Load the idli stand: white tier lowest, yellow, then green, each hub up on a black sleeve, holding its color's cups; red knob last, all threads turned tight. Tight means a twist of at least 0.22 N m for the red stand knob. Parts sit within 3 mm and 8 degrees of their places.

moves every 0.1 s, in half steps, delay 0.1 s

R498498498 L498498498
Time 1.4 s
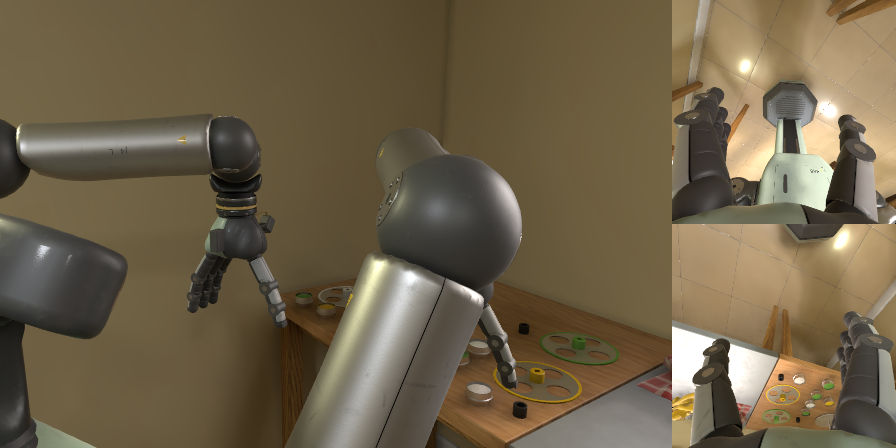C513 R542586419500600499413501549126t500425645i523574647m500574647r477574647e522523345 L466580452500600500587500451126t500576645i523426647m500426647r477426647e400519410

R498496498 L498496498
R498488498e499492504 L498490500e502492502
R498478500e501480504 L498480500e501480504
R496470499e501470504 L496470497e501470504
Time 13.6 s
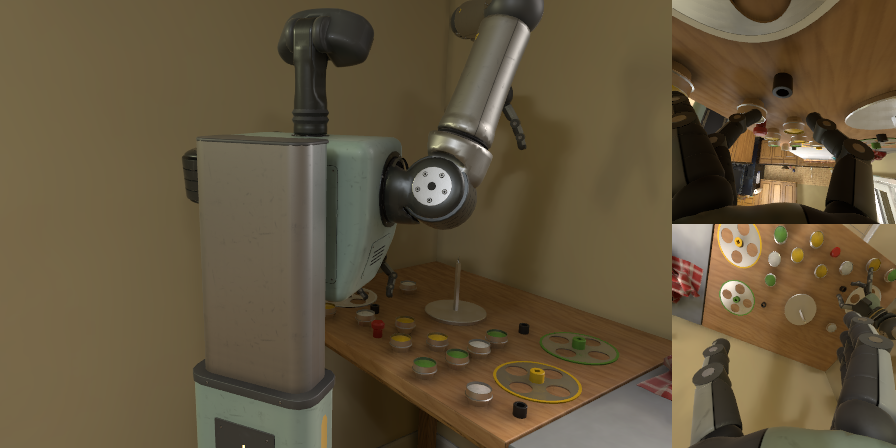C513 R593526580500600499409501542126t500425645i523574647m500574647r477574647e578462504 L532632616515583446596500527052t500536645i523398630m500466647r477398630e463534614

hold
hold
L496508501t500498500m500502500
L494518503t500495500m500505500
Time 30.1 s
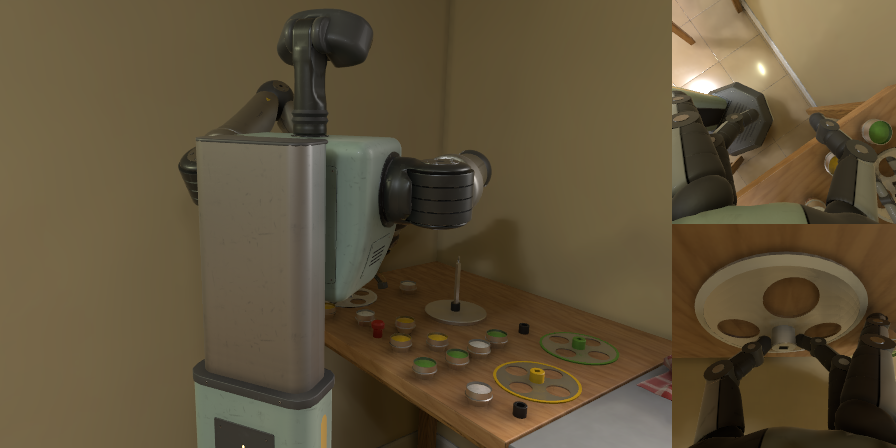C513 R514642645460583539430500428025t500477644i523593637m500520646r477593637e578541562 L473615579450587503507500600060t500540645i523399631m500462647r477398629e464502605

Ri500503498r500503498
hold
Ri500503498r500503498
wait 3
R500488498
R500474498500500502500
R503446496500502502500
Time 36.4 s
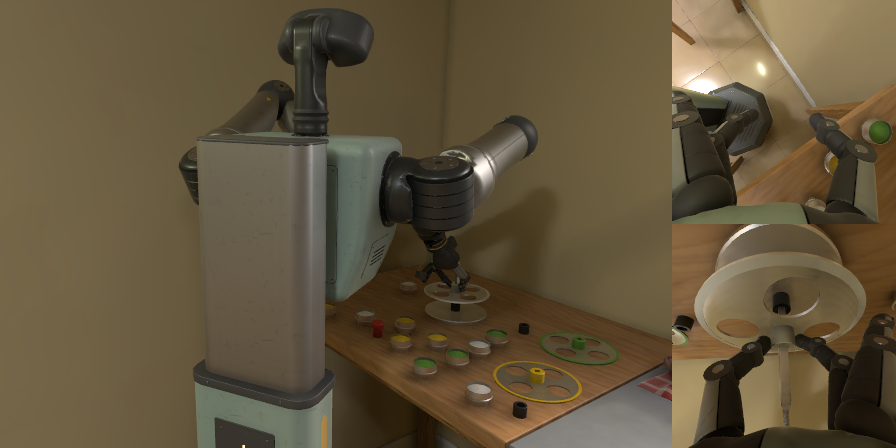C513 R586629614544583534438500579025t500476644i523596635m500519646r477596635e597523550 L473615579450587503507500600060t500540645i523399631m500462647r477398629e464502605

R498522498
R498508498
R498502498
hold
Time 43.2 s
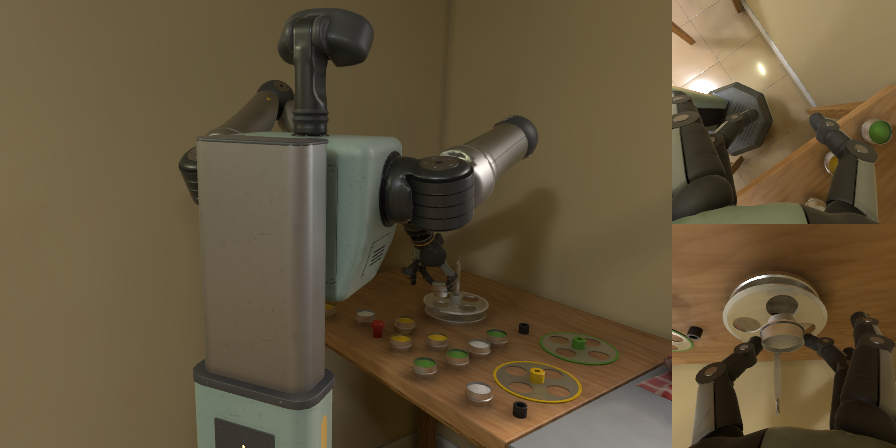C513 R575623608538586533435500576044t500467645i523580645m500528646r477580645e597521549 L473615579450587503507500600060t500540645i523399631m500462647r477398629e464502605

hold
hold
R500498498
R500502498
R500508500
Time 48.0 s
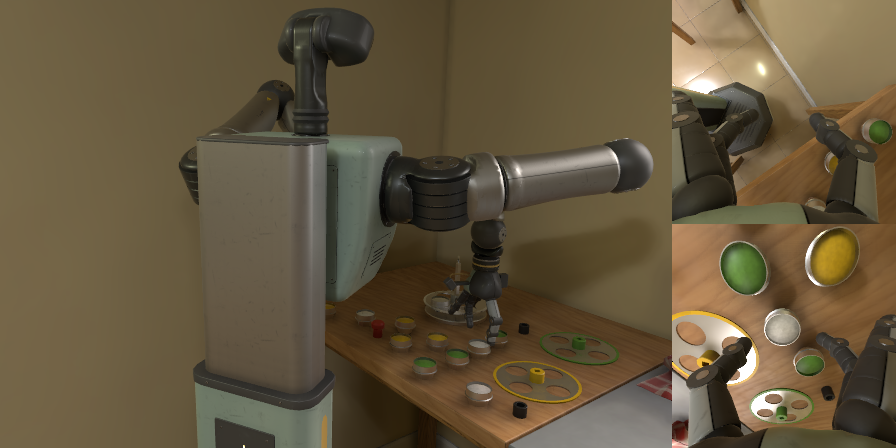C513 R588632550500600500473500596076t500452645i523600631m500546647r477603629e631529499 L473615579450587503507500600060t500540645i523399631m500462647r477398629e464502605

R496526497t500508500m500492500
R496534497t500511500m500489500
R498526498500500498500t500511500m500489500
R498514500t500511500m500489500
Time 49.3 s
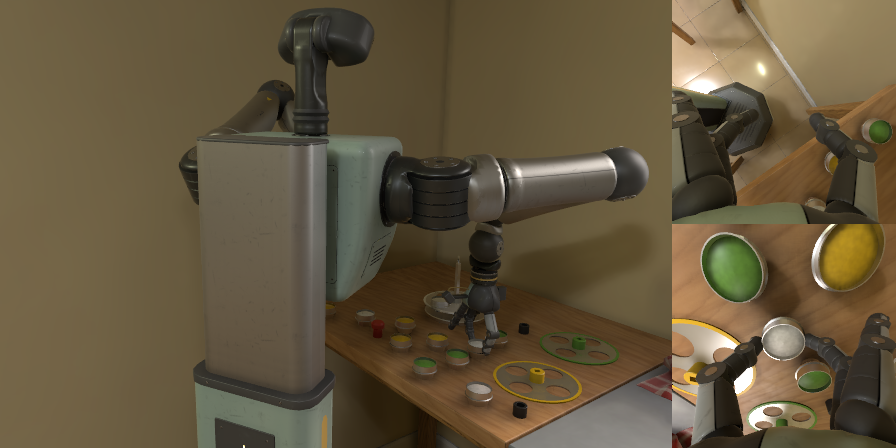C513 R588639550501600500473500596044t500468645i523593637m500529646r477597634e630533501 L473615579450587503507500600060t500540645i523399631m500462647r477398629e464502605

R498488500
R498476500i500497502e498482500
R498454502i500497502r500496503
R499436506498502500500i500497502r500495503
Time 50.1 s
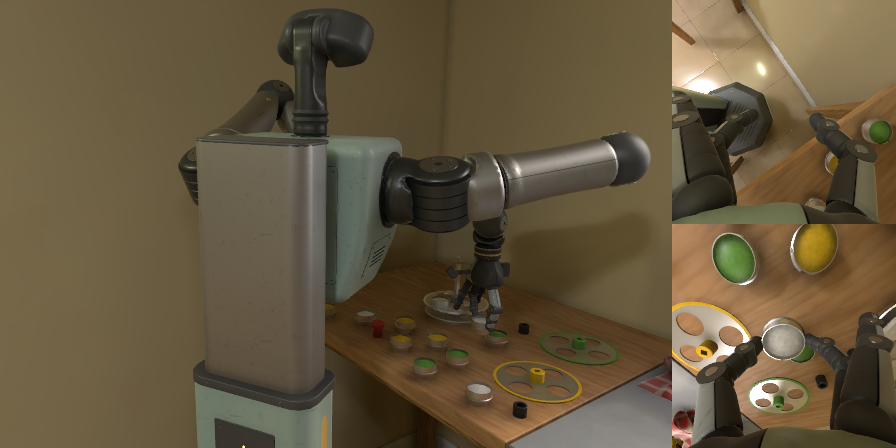C513 R591625556500600500475500597044t500468645i523587641m500529646r477585642e630526501 L473615579450587503507500600060t500540645i523399631m500462647r477398629e464503605

R540480588500510500500r500496502e480484554
R540480588500510500500e476488559
R532482589500508498500e471494567
R523484594502506498500r500497501e466494570
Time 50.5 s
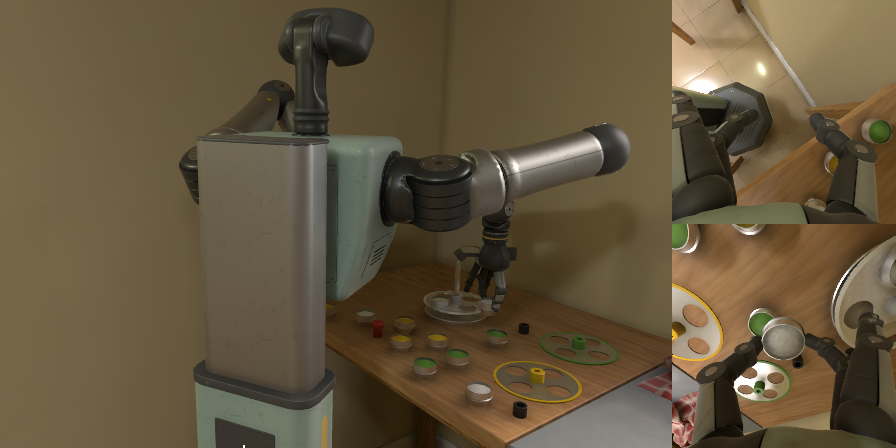C513 R601621578500600499484501599044t500468645i523587641m500529646r477582644e624522516 L473615579450587503507500600060t500540645i523399631m500462647r477398629e464502605

R513490597502502500500e459498575
R503492597502498500500e450502582
R493496598502496498500r500498501e442508587
R485502593500496498500e434512586
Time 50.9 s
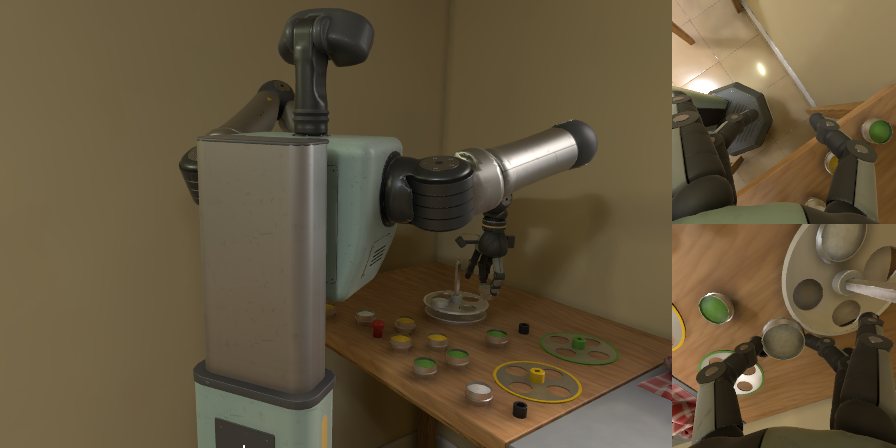C513 R604620597499600499485501599044t500468645i523587641m500529646r477579645e617522529 L473615579450587503507500600060t500540645i523399631m500462647r477398629e464502605

R476510584
R472514573
R481512552
R494506531
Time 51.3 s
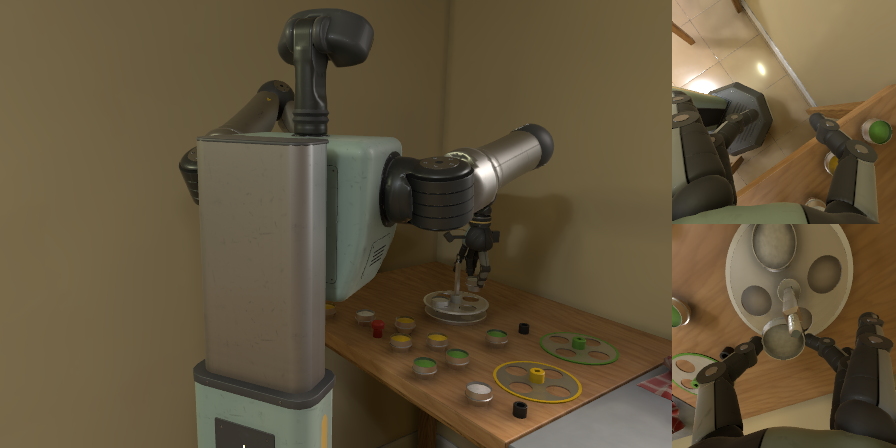C513 R599622617500600499483501599044t500468645i523587641m500529646r477577645e600526548 L473615579450587503507500600060t500540645i523399631m500462647r477398629e464502605

R500500512
hold
R501498496502498500500
R498498498
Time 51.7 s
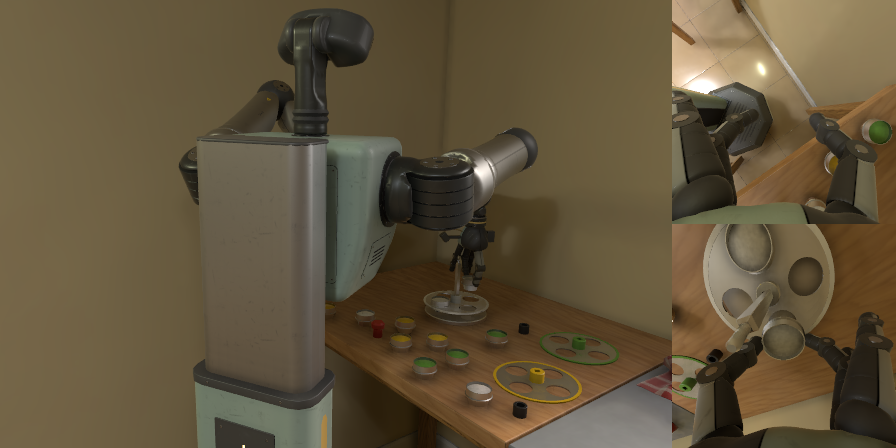C513 R599623620500600499483501599044t500468645i523587641m500529646r477577645e598527549 L473615579450587503507500600060t500540645i523399631m500462647r477398629e464502605

R498500498
R500506498
R501514496
R501524494502500500500
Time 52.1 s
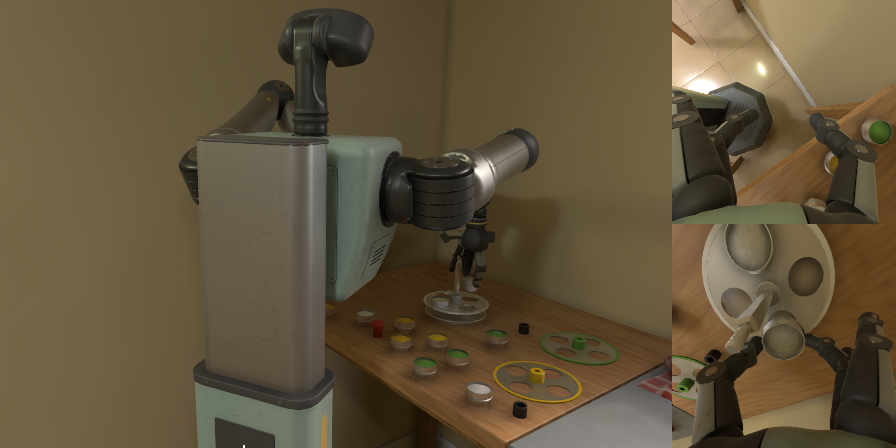C513 R599624620500600500482500598044t500468645i523587641m500529646r477577645e598528549 L473615579450587503507500600060t500540645i523399631m500462647r477398629e464502605

R503532496
R503536496
R500532498
R498520500
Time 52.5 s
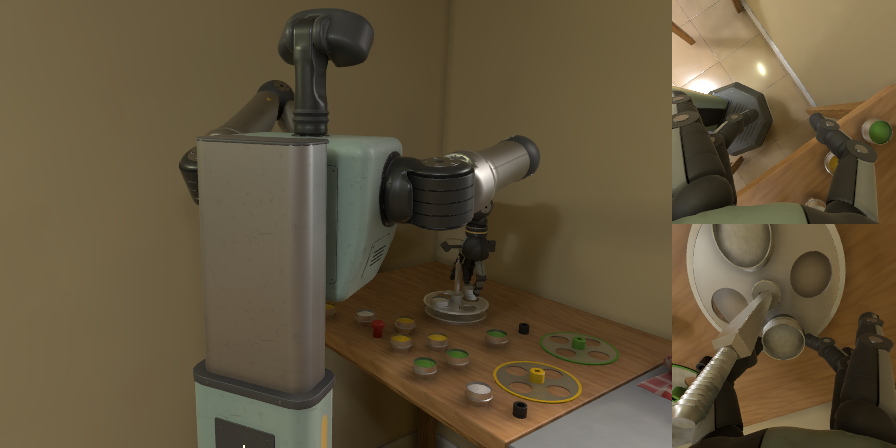C513 R600632620500600500482500598044t500468645i523587641m500529646r477577645e599533549 L473615579450587503507500600060t500540645i523399631m500462647r477398629e464502605

R498512498
hold
R498498498
hold
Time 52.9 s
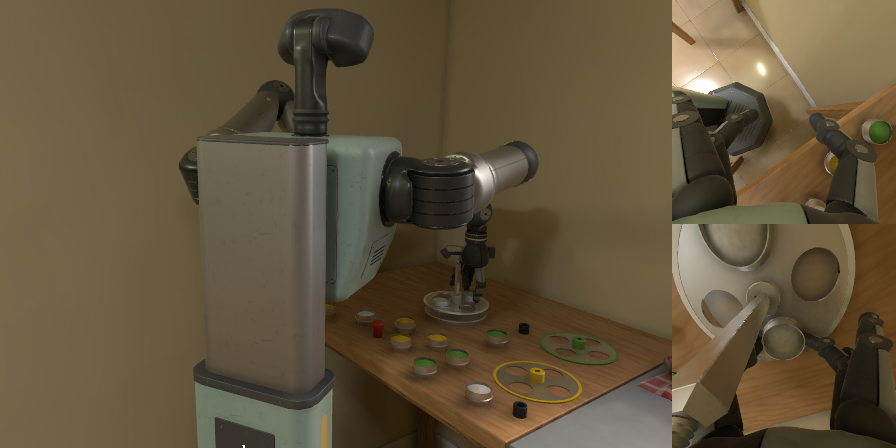C513 R600634620500600500482500598044t500468645i523587641m500529646r477577645e599534550 L473615579450587503507500600060t500540645i523399631m500462647r477398629e464502605

hold
Rt500508498m500487497 L498486514500508500500
R498498498498500500500t500503499m500496499 L500470532500518500500
R499498496t500499500m500501500 L501452555500526500500e486436468
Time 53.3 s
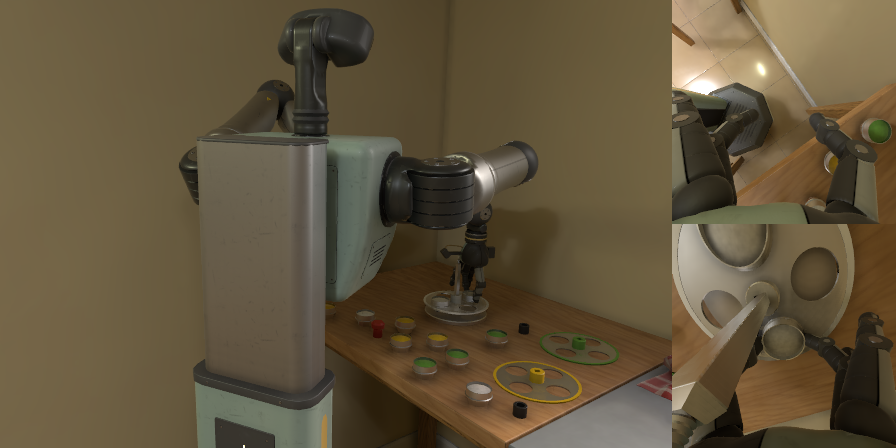C513 R600634620500600500482500598044t500468645i523587641m500529646r477577645e599534550 L473614580450587504509500600060t500540645i523399631m500462647r477398629e463501605

L502440571500534500500e482416453
Rt500499500 L503432577502538498500e470428457
R498494498t500499500m500501500 L503432579502540498500e460444466
R498478498t500497500m500503500 L501432581500540500500
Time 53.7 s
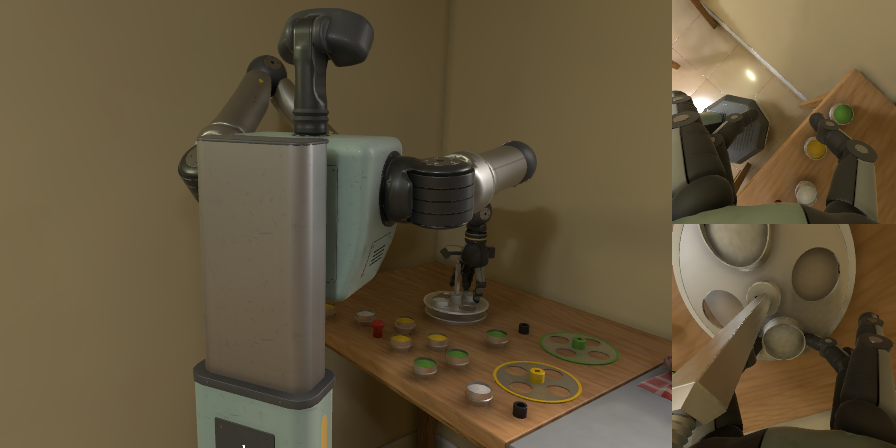C513 R600634620500600499482500598048t500466645i523587641m500531646r477577645e598534550 L474600597454587518536500593060t500540645i523399631m500462647r477398629e455483595

R496462497500498498500t500493500i500505497m500508500r500508496 L501434579500538500500
R485450492500488498500t500490500i500508494m500510500r500514492 L501432579502538500500
R470448484500476500500t500489500i500511492m500511500r500514492e503458490 L502432577502540500500
R449460477500458500500i500511492m500508500r500513491 L501432579502540500500
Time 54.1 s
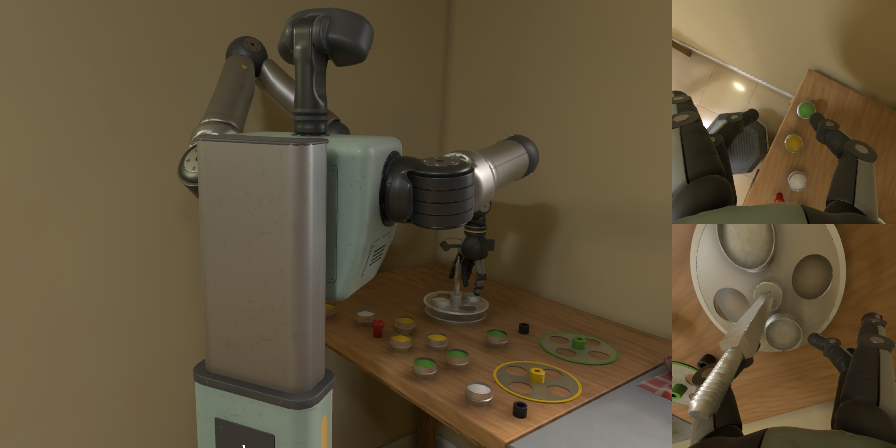C513 R598626619501600500476500597062t500459645i523592638m500539647r477587641e600527548 L474586615461587530561500579060t500540645i523399631m500462647r477398629e444476589

R427478470500444500500i500508493m500505500r500511492 L500434575502538500500e457478478
R412494468500438500500t500497500r500509493 L500446561502530500500e468484483
R405502469500436500500i500504496 L500464542500522500500e479492491
R403508469498438500500i500504496r500504497 L501482522
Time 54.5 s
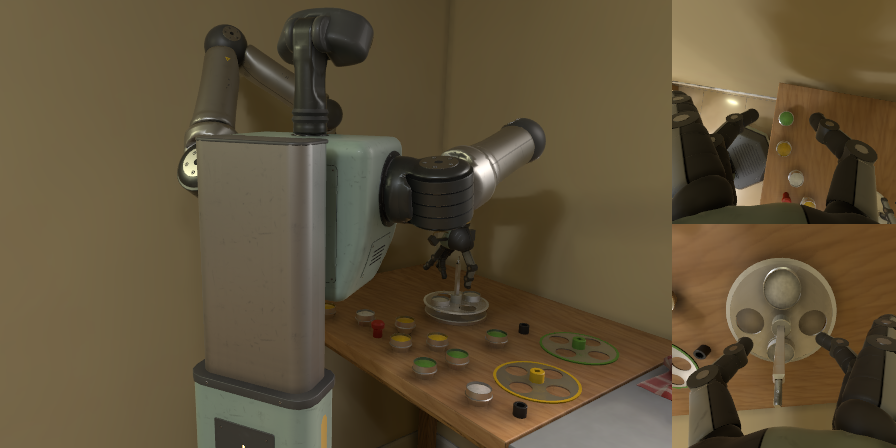C513 R582622613501600500439500579075t500453645i523598633m500545647r477599632e600521547 L475573630470587539579500561060t500540645i523399631m500462647r477398629e436472585

R405506471498438500500i500504496
R405506471500438502500 L500498498502500500500
R405506469500438502500
R406510467500438500500e461488523
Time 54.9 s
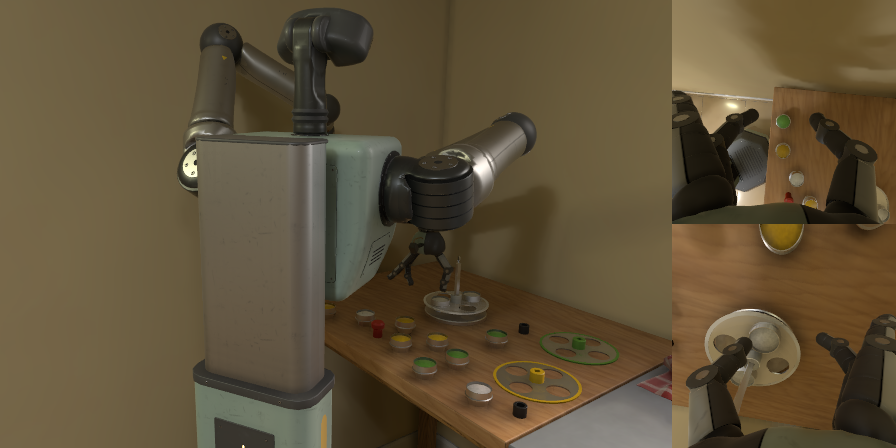C513 R561624607500600500409500542075t500453645i523598633m500545647r477603629e594519550 L475572632471587540581500559060t500540645i523399631m500462647r477398629e435472585

R406512467500436500500i500506494
R410512467500438500500
R410512467500440500500
R416516468500450500500i500504496
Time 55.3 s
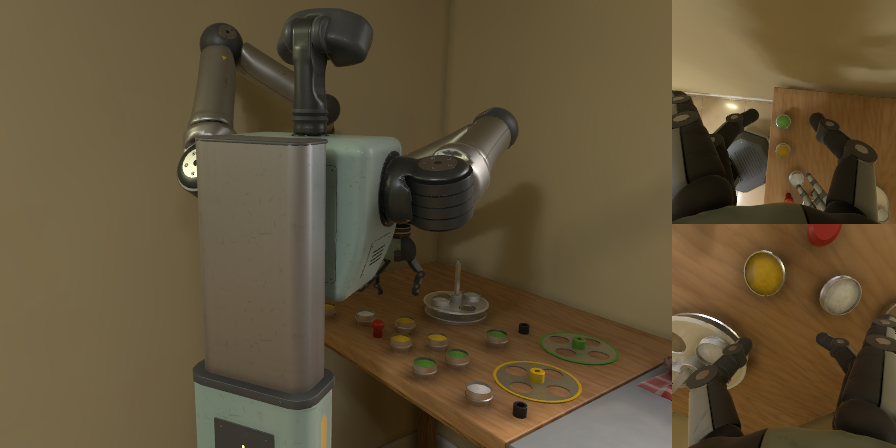C513 R540627600501600500400501496075t500453645i523599632m500546647r477602629e584517555 L475572632471587540581500559060t500540645i523399631m500462647r477398629e435472585

R423520471500464502500
R441520476498482502500
R462514485 L501498496
R481508491500500500500
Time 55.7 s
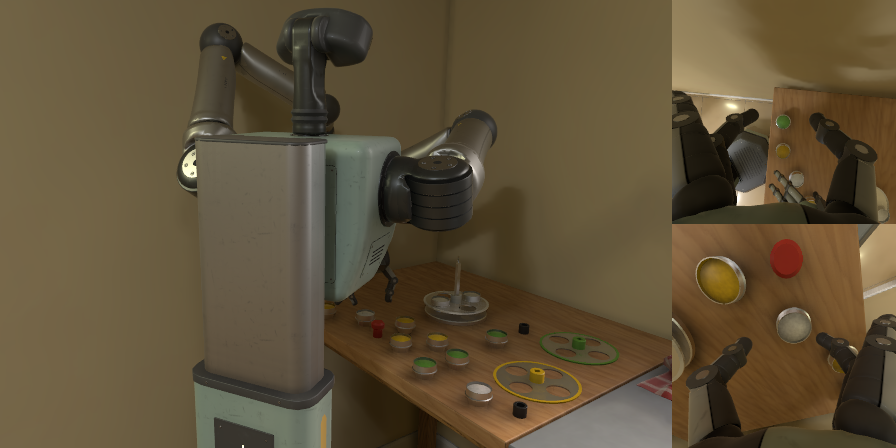C513 R525631595501600499404500473075t500453645i523599633m500546647r477602629e576519560 L475572632471587540581500559060t500540645i523399631m500462647r477398629e435472585

Ri500504496
hold
hold
hold
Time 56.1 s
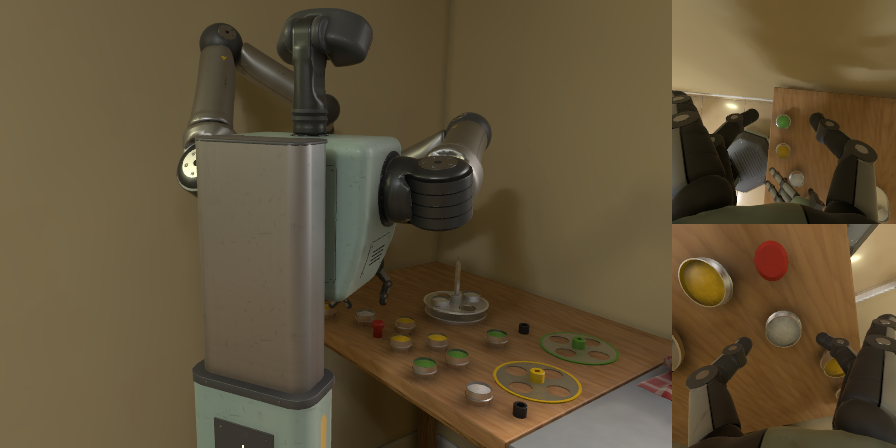C513 R524632595501600499404500473075t500453645i523598633m500546647r477602629e576520560 L475572632471587540581500559060t500540645i523399631m500462647r477398629e435472585

Ri500504496
R502498498
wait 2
Ri500504496
hold
R500500498t500501500i500505496m500498500
R500506498t500505500m500495500e498502502
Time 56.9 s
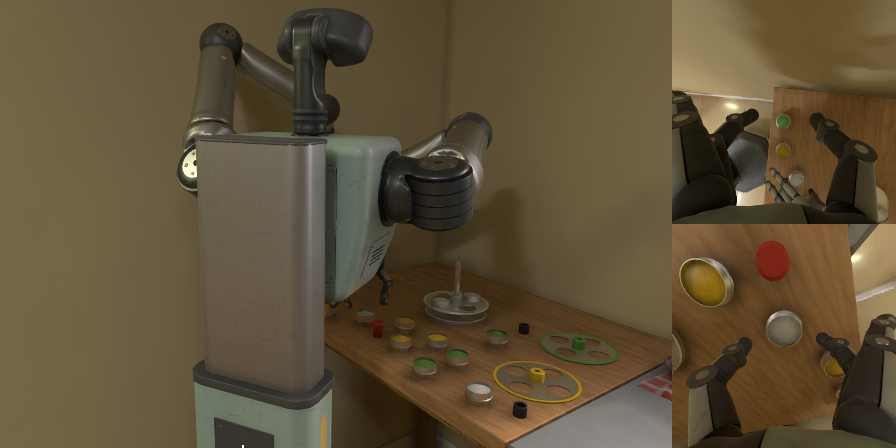C513 R524632595501600499404500473075t500453645i523598633m500545647r477602629e576520560 L475572632471587540581500559060t500540645i523399631m500462647r477398629e435472585

R500514498502500502500t500508500m500491500e498506502
R500524500t500511500m500489500
R500532498502498500500t500511500m500488500
R498526498t500511500m500490500
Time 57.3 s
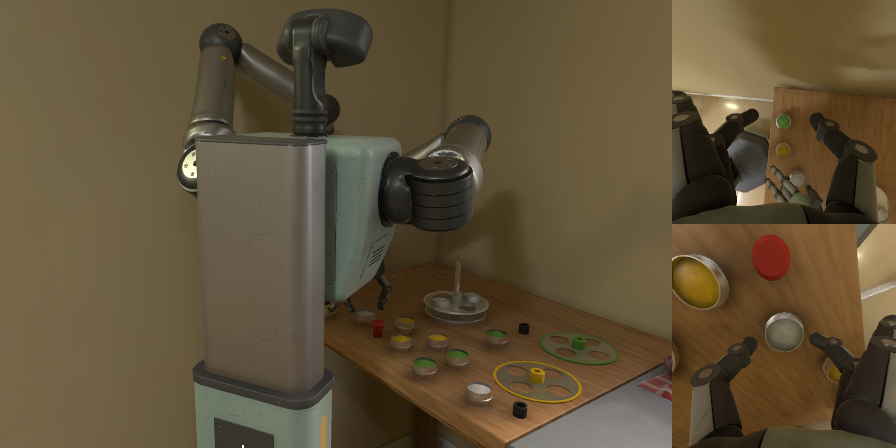C513 R524636595500600500404500473058t500461645i523601630m500536647r477602629e576521560 L475572632471587540581500559060t500540645i523399631m500462647r477398629e435472585

R498516498t500505500m500495500
Rt500501500m500496500
Rt500503499m500494499r500499501
Rt500508498i500497502m500487497r500496504
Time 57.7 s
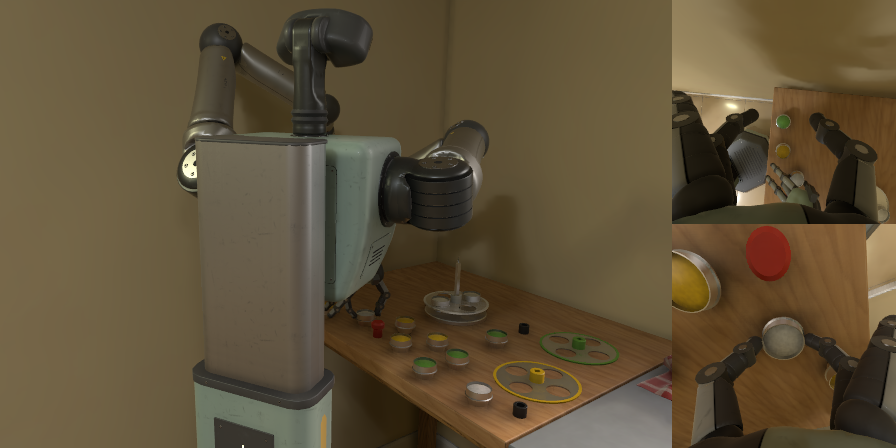C513 R524639595500600501404500472047t500466645i523602630m500530647r477602629e575524561 L475572632471587540581500559060t500540645i523399631m500462647r477398629e435472585

Rt500512497i500494505m500483495r500494505
Ri500492506m500484496r500493505
Rt500512498i500494504m500483496r500494505
Ri500496503r500493505
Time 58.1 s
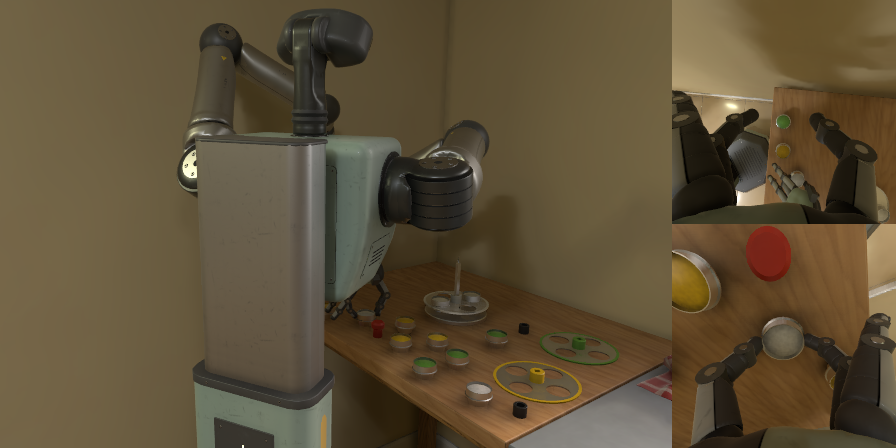C513 R524639595500600501404500472044t500467645i523592638m500529646r477596635e575524561 L475572632471587540581500559060t500540645i523399631m500462647r477398629e435472585

Rr500493504
Ri500501499r500493504
R500490498r500493504
R500478498r500493504
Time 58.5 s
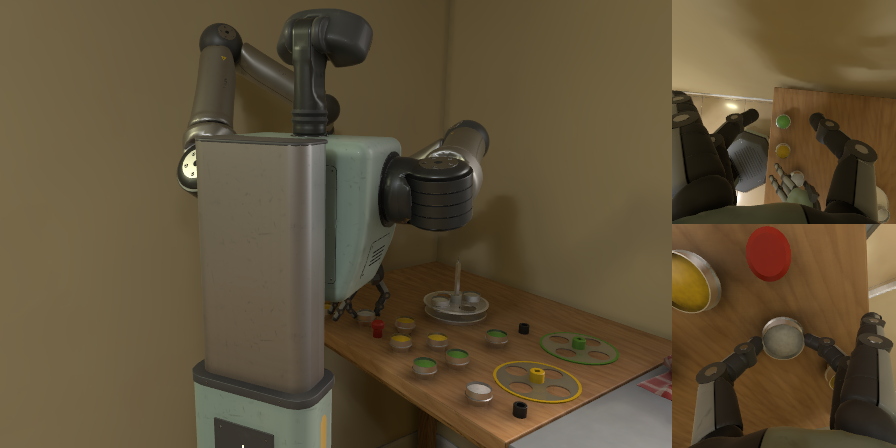C513 R524639595500600501404500473044t500467645i523588640m500529646r477588640e575524561 L475572632471587540581500559060t500540645i523399631m500462647r477398629e435472585

R502454498i500497502r500493504
R508436501i500495503r500494503
R531444512500502500500
R557462526500504500500i500498501r500497501
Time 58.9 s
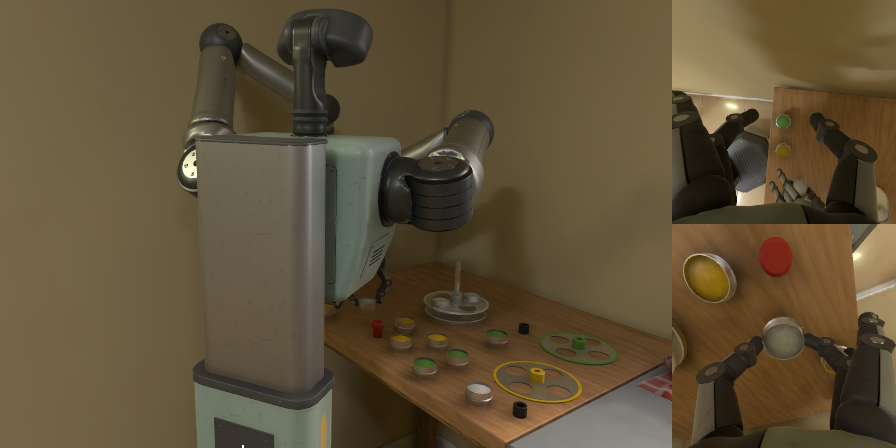C513 R527628597500600501404500473044t500467645i523585642m500529647r477580644e578517558 L475572632471587540581500559060t500540645i523399631m500462647r477398629e435472585

R578478537500504500500e531484482
R587488544500504500500i500499500e528490484
R589492545500506500500e526496485
R591492545500506500500i500498501
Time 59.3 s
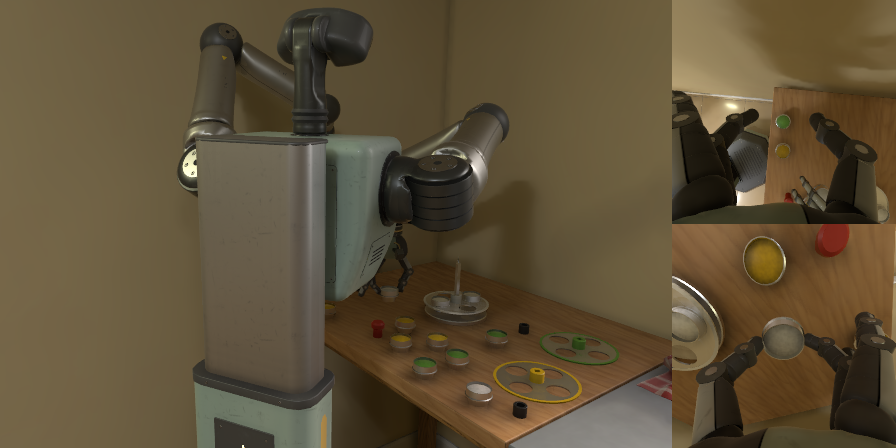C513 R545625606500600500403500477044t500467645i523583643m500529647r477578645e585514554 L475572632471587540581500559060t500540645i523399631m500462647r477398629e435472585

R589490545500504500500i500497502
R589492543500504500500
R591492545500506500500
R589492545i500500499e505524505
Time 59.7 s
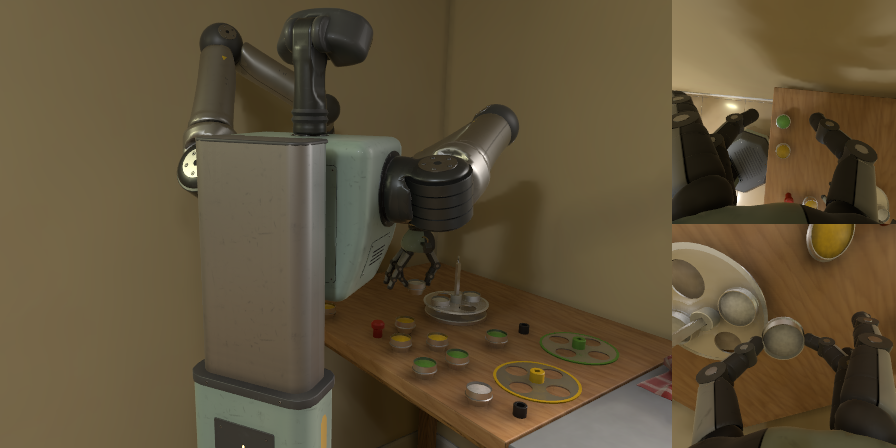C513 R564623616499600500402499480044t500467645i523581645m500529647r477578645e588516553 L475572632471587540581500559060t500540645i523399631m500462647r477398629e435472585

R583494542502504498500e503532508
R574498536e499534510
R555500528i500497501e492528511
R532502515
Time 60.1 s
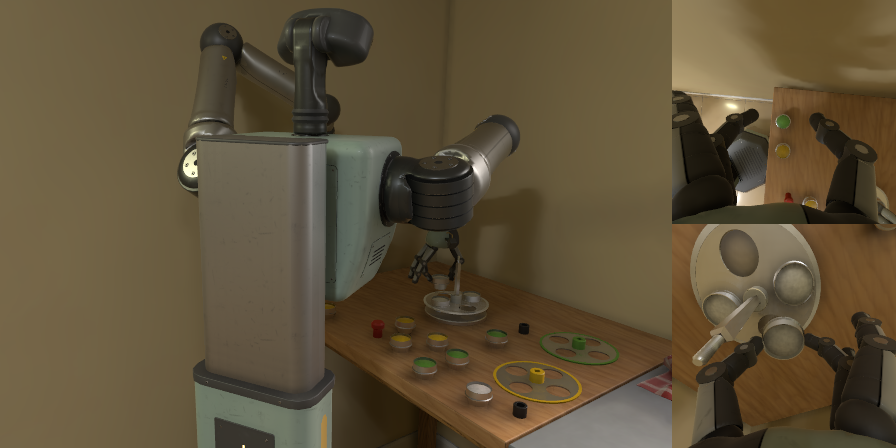C513 R580623624500600500402500482044t500467645i523581644m500529647r477578645e589521554 L475572632471587540581500559060t500540645i523399631m500462647r477398629e435472585

R513500506
hold
hold
R499498496500502500500
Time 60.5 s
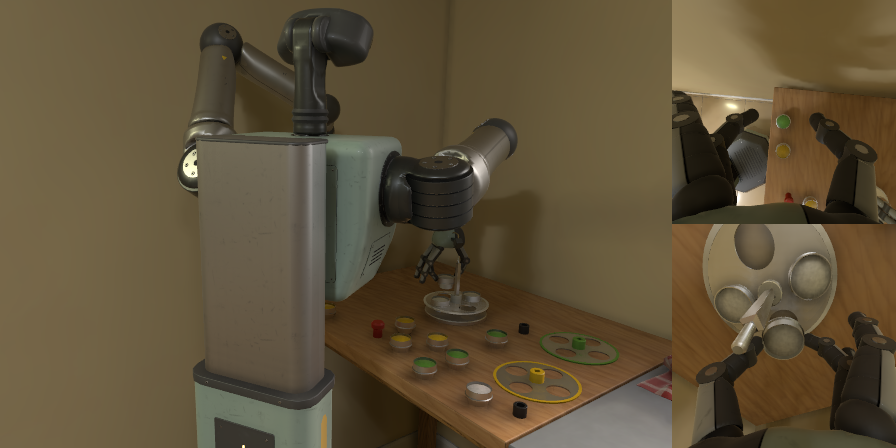C513 R582623625500600500402500482044t500467645i523578645m500529647r477578645e588523555 L475572632471587540581500559060t500540645i523399631m500462647r477398629e435472585

hold
R500500498
R498506498
R498514498
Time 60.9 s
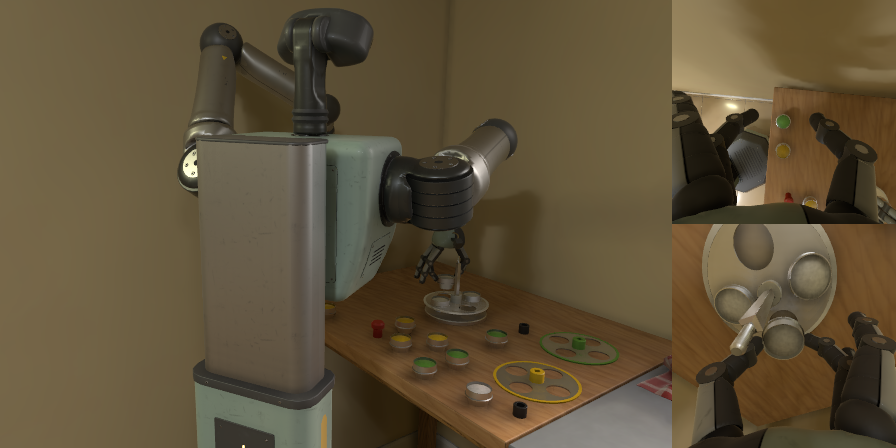C513 R582624625500600500401500483044t500467645i523577645m500529647r477578645e588523555 L475572632471587540581500559060t500540645i523399631m500462647r477398629e435472585

R498524500
R500530500
R500532498
R499530496
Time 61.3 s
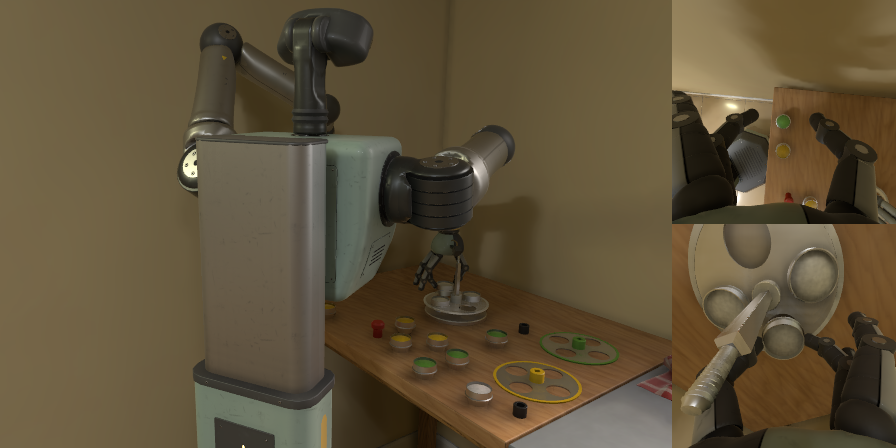C513 R582631626500600500401500483044t500467645i523577645m500529647r477578645e588527556 L475572632471587540581500559060t500540645i523399631m500462647r477398629e435472585

R499520496
R498510498
hold
hold
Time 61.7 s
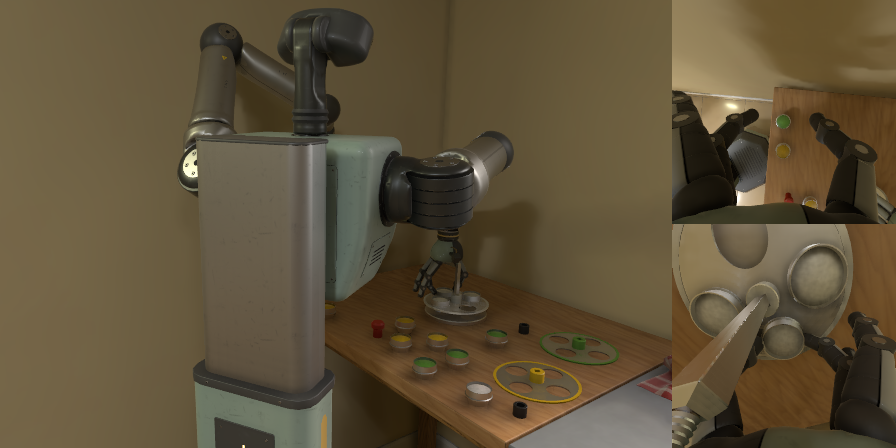C513 R582634626500600500401500483044t500467645i523577645m500529647r477578645e587530556 L475572632471587540581500559060t500540645i523399631m500462647r477398629e435472585

hold
R501500496t500505499m500491498
Rt500499500m500499500
Rm500501500
hold
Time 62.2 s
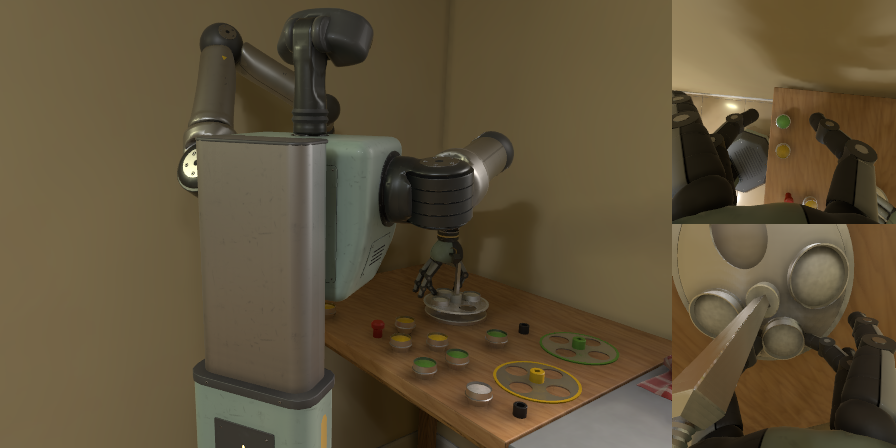C513 R582634626500600500401500483048t500466645i523577645m500531647r477578645e588530556 L475572632471587540581500559060t500540645i523399631m500462647r477398629e435472585

Rt500499500m500501500
R500494498m500501500
R500478498t500495500i500502499m500505500r500502499
R499460494t500492500i500512494m500509500r500512494
R501446478500508502500t500489500i500517491m500511500r500514492
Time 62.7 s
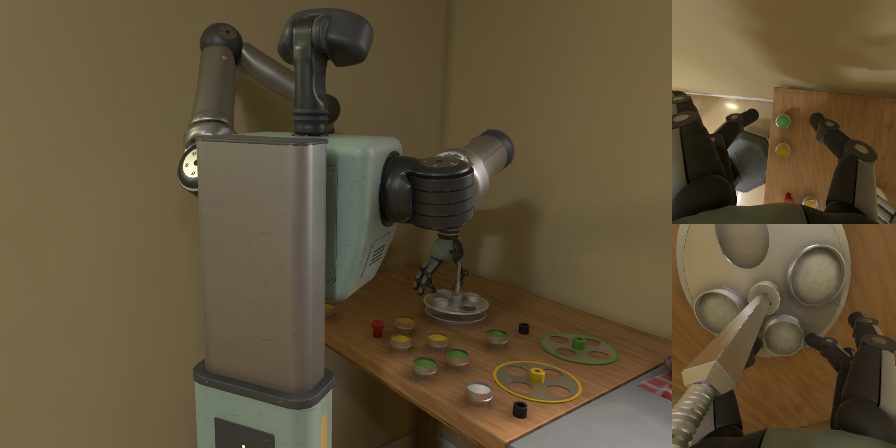C513 R582630626500600500401500483055t500462645i523581644m500535647r477581644e588527556 L475572632471587540581500559060t500540645i523399631m500462647r477398629e435472585

R506442458500518502500t500489500i500514492m500511500r500514492
R511442433498528500500t500493500i500513491r500513491
R514446413496536499500i500509492r500511492
R515446405496542501500i500507494
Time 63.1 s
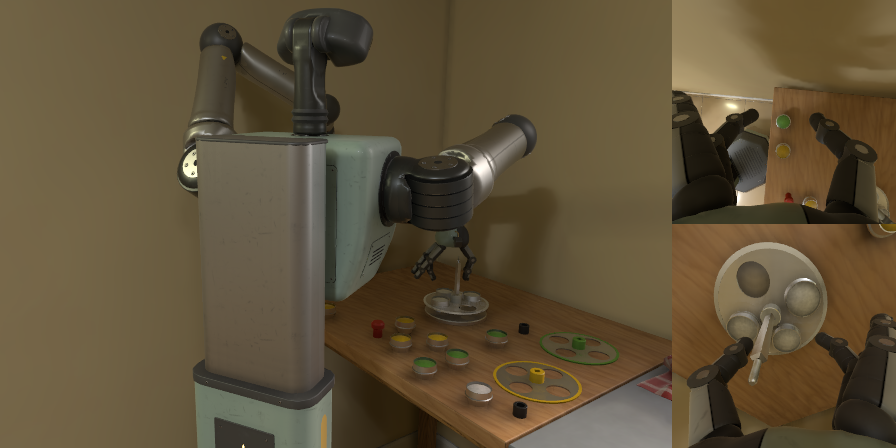C513 R584619615500600500400500499074t500453645i523597634m500545647r477597634e597520549 L475572632471587540581500559060t500540645i523399631m500462647r477398629e435472585

R513448405496542501500r500504496
R507458404496538501500i500504496e547468434
R497472403494534503500r500501499e536470440
R486488399489528505500e531486448
